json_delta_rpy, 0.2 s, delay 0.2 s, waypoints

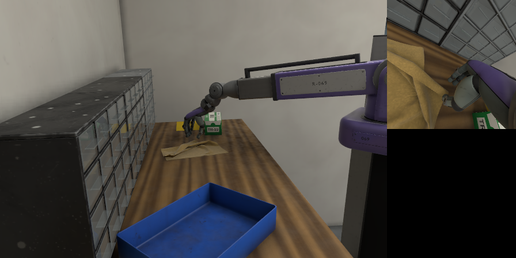R 185 -696 37, 1 -4 -100, 30 -95 4, 34, tips 15 23 122, 21 72 123, 4 72 123, -12 73 119, -28 74 108. Camera 1093 163 423, -70 -66 -28, -68 73 -3

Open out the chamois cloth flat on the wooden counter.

{"arm": {"position": {"x": -1.8, "y": -1.2, "z": -18.4}, "rotation": {"roll": -2.2, "pitch": -0.8, "yaw": 0.0}, "grip": 0.38, "thumb": {"thumb_x": 0.4, "thumb_y": 0.5, "thumb_z": -0.5}, "index": {"index_x": 0.0, "index_y": 0.1, "index_z": 0.0}, "middle": {"middle_x": 0.1, "middle_y": 0.0, "middle_z": -0.6}, "ring": {"ring_x": -0.2, "ring_y": 0.5, "ring_z": -0.1}, "little": {"little_x": 0.0, "little_y": 0.1, "little_z": -0.5}}}
